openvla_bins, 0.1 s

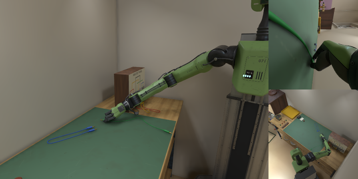R -176 189 1013, -82 49 30, -28 12 -95, 0, tips 11 39 124, 16 59 126, 7 44 68, -10 40 61. Base. Camera 478, 1 -96 -28

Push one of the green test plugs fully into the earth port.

128 124 127 128 128 127 1 128 129 128 128 128 128 128 128 128 128 128 127 128 128 128
